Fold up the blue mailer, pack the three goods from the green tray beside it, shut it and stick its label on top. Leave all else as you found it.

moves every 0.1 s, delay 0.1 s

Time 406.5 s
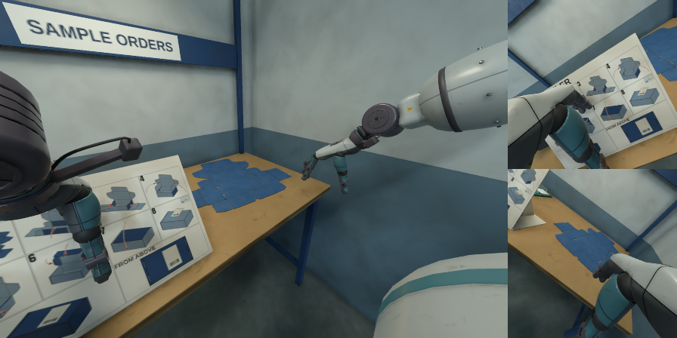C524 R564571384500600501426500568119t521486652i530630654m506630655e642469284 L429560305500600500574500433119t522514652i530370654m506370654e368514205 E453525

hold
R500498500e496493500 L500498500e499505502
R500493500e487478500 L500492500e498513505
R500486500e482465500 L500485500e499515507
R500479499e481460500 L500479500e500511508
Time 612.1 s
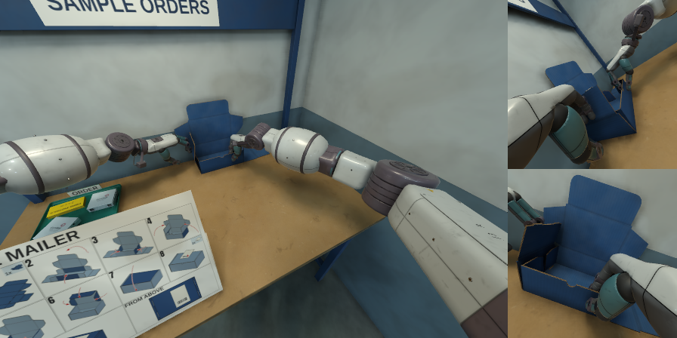C540 R475625428468594509464479591000t521547652i529563654m507565654e586572322 L417616416522588541441546433054t521479653i530406654m506405655e346549278 E503540

L524495513502503503500
L521497515502504503500i501497501
L519500518502505504500
L516503520502505504500i501496501e516504521
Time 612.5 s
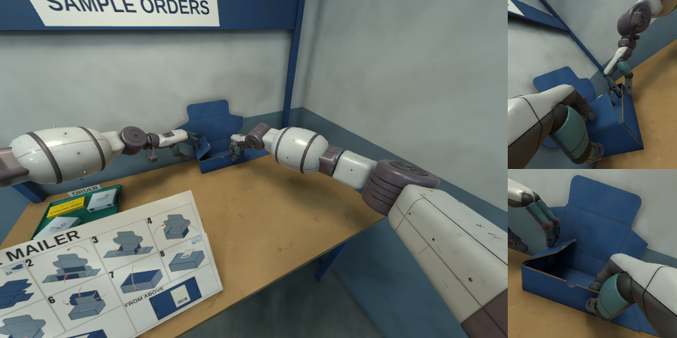C539 R475625428468594509464479591000t521547652i529563654m507565654e586572322 L426614422521588542436545438053t521479653i530406654m506405655e351549286 E503540

L514504519502505505500i501496501
L508509511500505508500
L502514503497505512500
L501515499496506515500i500499500
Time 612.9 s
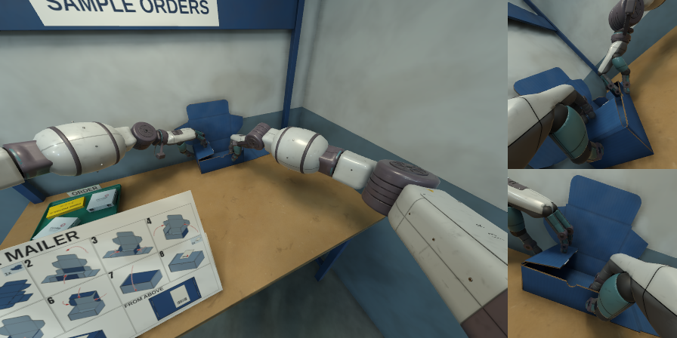C540 R475625428468594509464479591000t521547652i529563654m507565654e586572322 L429617427514590541427538443055t521479653i531402655m506405655e356547293 E503540

L502515499495507516500i500501500
L505515499495508515500i499502500
L505514500495508515500i499503500
L505514500495507514500i500503499e518485518
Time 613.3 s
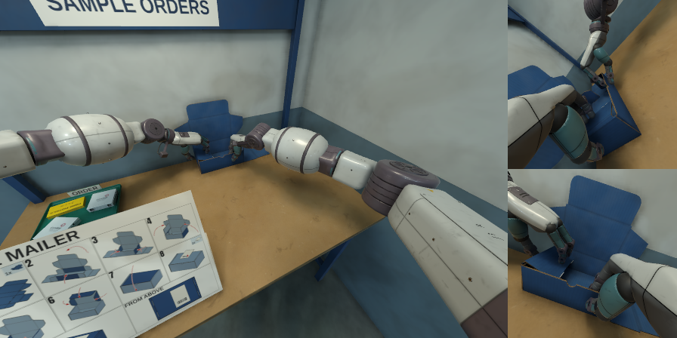C540 R475625428468594509464479591000t521547652i529563654m507565654e586572322 L430623426499594534415517450055t521479653i530403655m506405655e362542299 E503540

L504513501495506512500i500503499
L503509501496504507500
L501504500498501503500
hold
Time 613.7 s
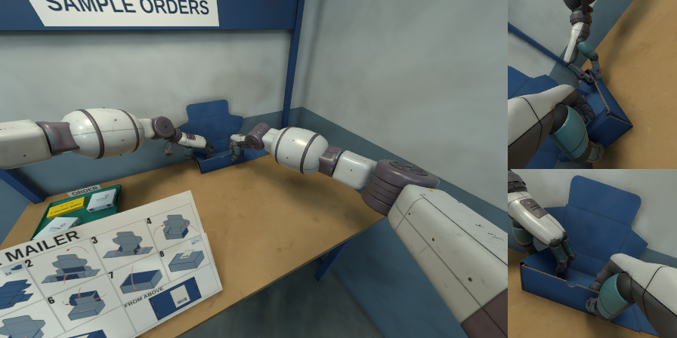C540 R475625428468594509464479591000t521547652i529563654m507565654e586572322 L431627426491595530411505455054t521479653i529405654m506405655e367539304 E503540

hold
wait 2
Li501501501
L500502500
hold
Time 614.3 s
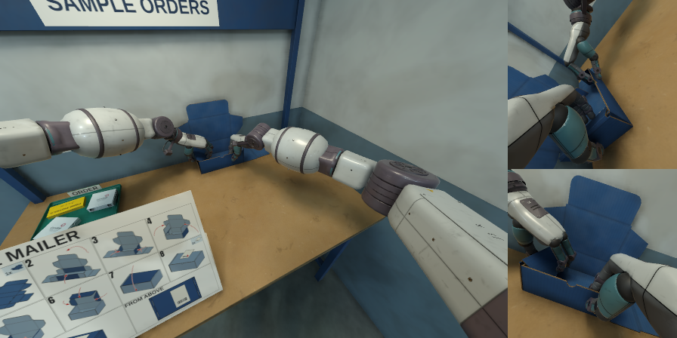C540 R475625428468594509464479591000t521547652i529563654m507565654e586572322 L431626426490595530411505454054t521479653i530405655m506405655e367539304 E503540

hold
hold
L499504500498501501500t500498500i500502500m500502500
L498507499496501501500t500495500m500505500
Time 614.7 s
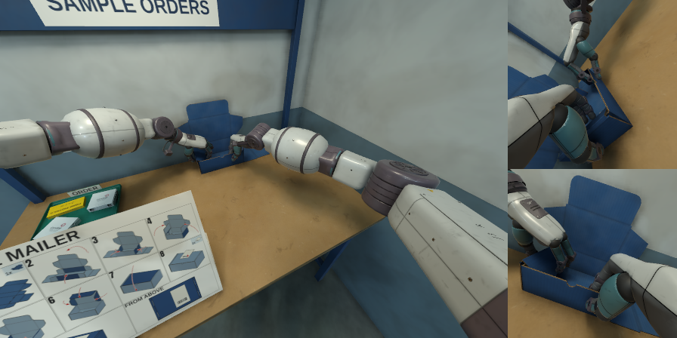C539 R475625428468594509464479591000t521547652i529563654m507565654e586572322 L431627426490595529411505455054t521479653i530405655m506405655e367539305 E503540

L498509499495501501500m500505500
L497508500495501501500t500496500m500504500
L497508500494501500500i500504499m500501500
L496509500494501499500t500496499i500506499m500501499
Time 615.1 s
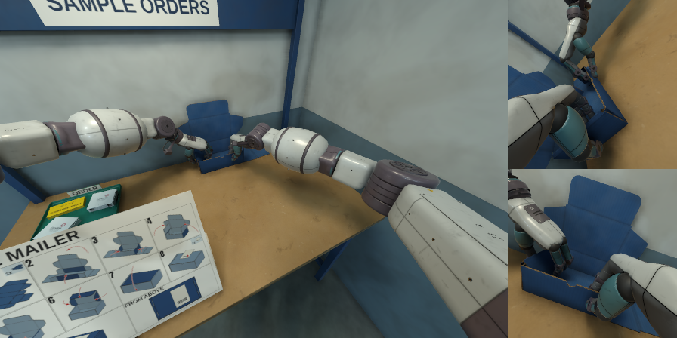C540 R475625428468594509464479591000t521547652i529563654m507565654e586572322 L430630425490597522410501456045t521474653i530407655m506410655e370541306 E503540

Rt506529488m500489494 L497510500494501499500t500495499i500507499m500502499
L497508500495500498500
L498505500i500504500m500502500
Lt500498500
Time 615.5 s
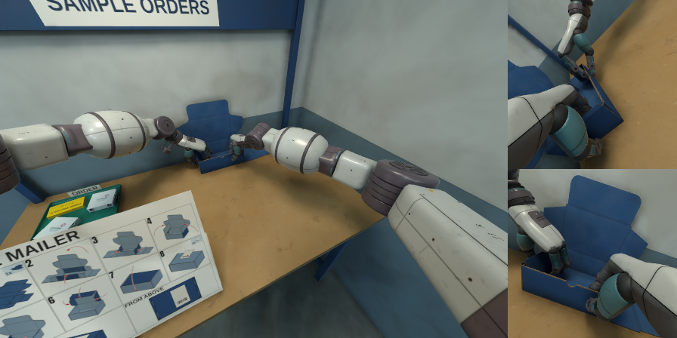C540 R475625428468594509464479591000t522547652i529563654m506565654e586572322 L429633425492598516410500456037t521470652i530413654m506412654e371544308 E503540

Lt500503501i500498501m500499501
hold
Lt500501501i499500500m500501501
L499501500t500496500m500505500
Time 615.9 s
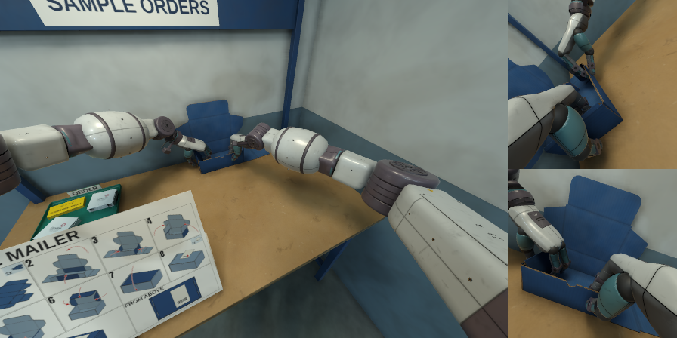C540 R475625428468594509463479591000t522547652i529563654m506565654e586572322 L429633425492598516410500456041t521472653i530411655m506412655e371544308 E503540

L498501500t500492500m500509500
L497501500t500490500i500501500m500500499
L497500499t500498500i500503500m500502499
L497500499t501491497i500509498m500505497
